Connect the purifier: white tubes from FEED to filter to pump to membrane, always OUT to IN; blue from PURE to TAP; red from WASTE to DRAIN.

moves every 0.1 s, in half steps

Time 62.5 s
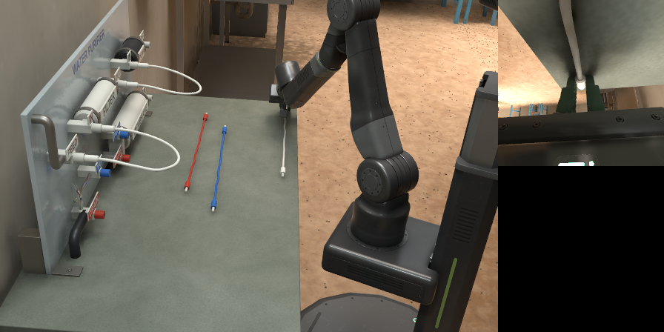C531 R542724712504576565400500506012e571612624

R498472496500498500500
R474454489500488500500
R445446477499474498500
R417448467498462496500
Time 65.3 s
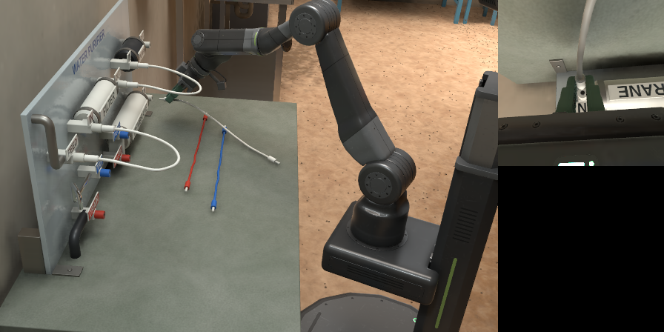C531 R447705679435576504495501400012e548620618

R477496501
R478496500
R483496501
R487498499
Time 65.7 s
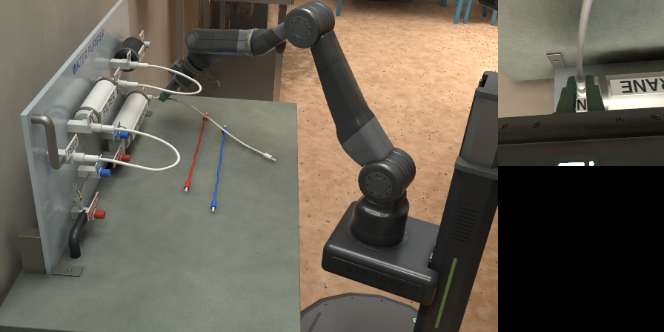C531 R443705679435576504495501400012e545622619

R489500500
R491498499
hold
hold
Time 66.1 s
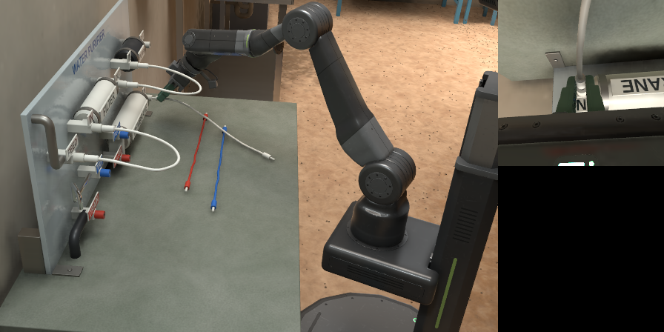C531 R442705679436576504495500400012e544623619

hold
R492498501
R487498501
R483498501
R478498500500500504500
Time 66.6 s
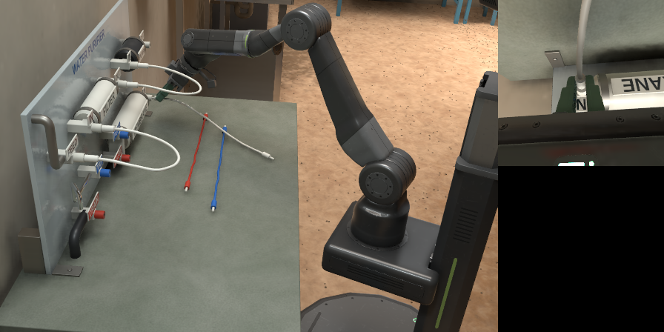C531 R440705679436577503495500400012e542624620

R481500501500500506500
R477500501501502508500
R472500501501502508500
R468500502501502508500
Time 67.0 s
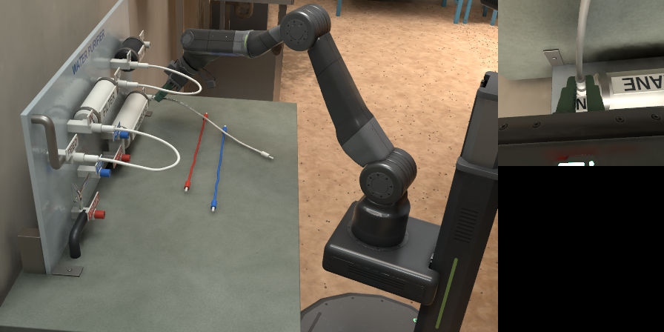C531 R440705679435576502496500400012e542625620

R468500502
R473500503503502507500
R477500501
hold
